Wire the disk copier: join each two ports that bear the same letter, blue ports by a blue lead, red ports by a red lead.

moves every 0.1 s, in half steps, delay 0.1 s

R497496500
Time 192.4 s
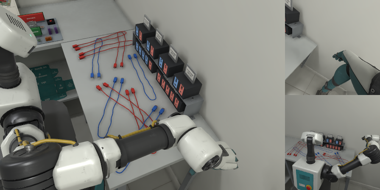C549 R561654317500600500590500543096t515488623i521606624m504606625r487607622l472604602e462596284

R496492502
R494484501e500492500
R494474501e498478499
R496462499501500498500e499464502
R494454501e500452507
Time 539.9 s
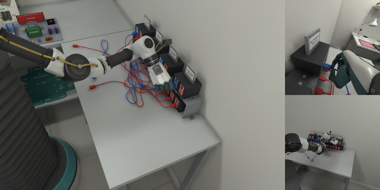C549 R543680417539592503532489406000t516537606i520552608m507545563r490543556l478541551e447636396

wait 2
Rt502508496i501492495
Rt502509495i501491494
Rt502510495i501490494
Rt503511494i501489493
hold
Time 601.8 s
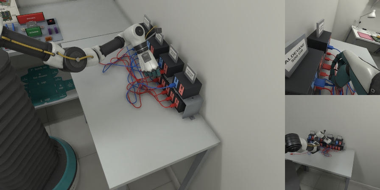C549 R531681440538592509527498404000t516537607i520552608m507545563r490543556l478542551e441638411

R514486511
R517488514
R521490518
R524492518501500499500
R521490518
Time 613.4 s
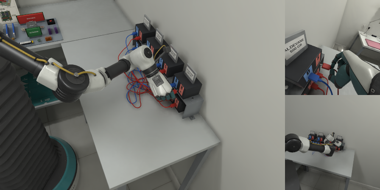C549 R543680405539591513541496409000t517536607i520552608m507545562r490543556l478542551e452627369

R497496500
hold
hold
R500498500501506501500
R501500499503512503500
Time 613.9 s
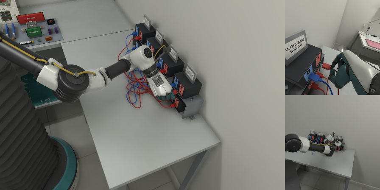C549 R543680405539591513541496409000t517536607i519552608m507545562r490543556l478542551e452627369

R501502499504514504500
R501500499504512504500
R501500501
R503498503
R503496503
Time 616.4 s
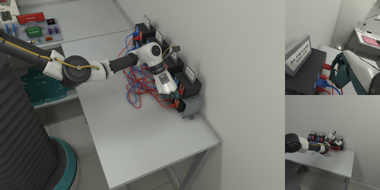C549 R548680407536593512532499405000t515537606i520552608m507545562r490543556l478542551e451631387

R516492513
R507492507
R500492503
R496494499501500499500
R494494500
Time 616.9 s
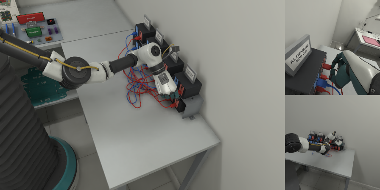C549 R548680407537592512533500405000t516537606i520552608m507545562r490543556l478542551e451631385

R494494500
hold
hold
Rt503509496i501490494
Rt502506497i500493496r500500499
Rt502505497i500494496
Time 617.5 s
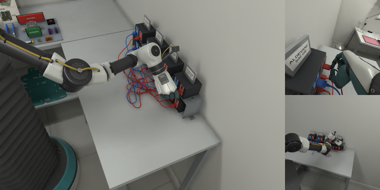C549 R548680407537592513532500405000t516537606i520552609m507545562r490543556l478542551e452631382

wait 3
R497494500t502506498r500500501
Rt502503499i501499498m500500502r500499502l500499501
Rt501498499i499506499m500499507r500498506l501498506
R497496500t502494501i499511499r500499506l501498505
Rt501493502i498511500r500499504l500499503
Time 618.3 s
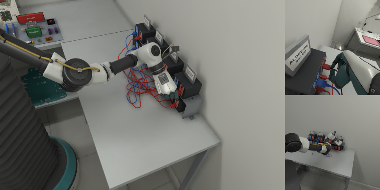C549 R548680407537592513532500405000t517536606i519554608m507545565r490542558l478540553e452631382

Rt500495500m500500502r500500502l500500502
Ri500502500m500500502r500500502
Rt500500499m499500505r500500502
R496492499r500500502l500500502
R491476497m500500502r500500502
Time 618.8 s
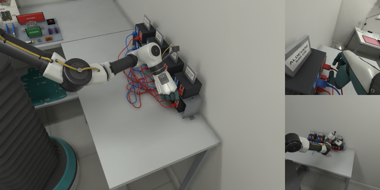C549 R548680407537592513532500405009t517530606i518564608m506544572r490541564l478539557e452631382

R480456497499498501500m500500501
R456442508492492506500r500499501l501500501
R431444522487484510500
R411464550490476510500
R402484572496470507500t500494500i499506500
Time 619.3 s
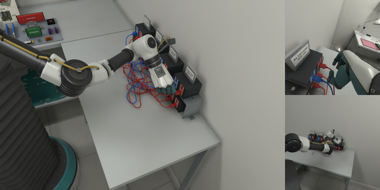C549 R541671408534594510537497407008t517530606i518564608m506544574r490540566l479539559e454624372

R393498580499466504500t498482505i497517505
R391500578499464501500t497482508i497518508
R386504570500464500500t497487507i498513507
R383508565501464501500
R382510561503466500500t499498501
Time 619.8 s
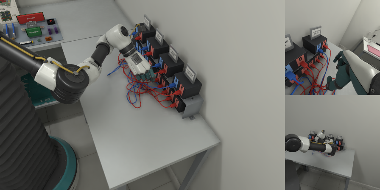C549 R515670426528595516562495421036t515512614i515582615m506544574r490540566l479539559e452624364

R383510562503466500500
R392508559501468499500t501499500
R400506553501470499500
R424504540501478499500
R447504529503484500500
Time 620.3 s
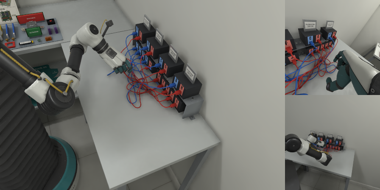C549 R487672440523594525581496441039t515510615i515584616m506544574r490540566l479539559e435647368

R473502516
R489500506
hold
hold
hold
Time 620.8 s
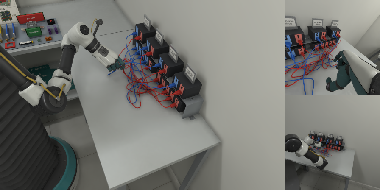C549 R480673444521594527585496447039t515510615i515584616m506544574r490540566l479539559e428653370

hold
hold
R499498504
R497500506
hold
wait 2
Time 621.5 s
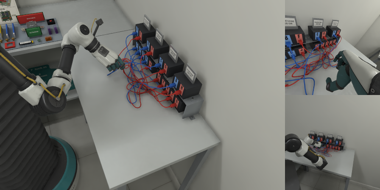C549 R480673445521594528585496447039t515510615i515584616m506544574r490540566l479539559e427653371

hold
hold
hold
hold
hold
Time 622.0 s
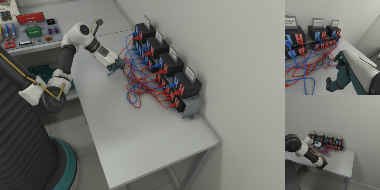C549 R480673444521594528585496447039t515510615i515584616m506544574r490540566l479539559e427653371

hold
hold
hold
hold
hold
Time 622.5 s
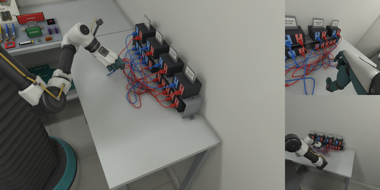C549 R480673444521594527585496447039t515510615i515584616m506544574r490540566l479539559e427653371

done
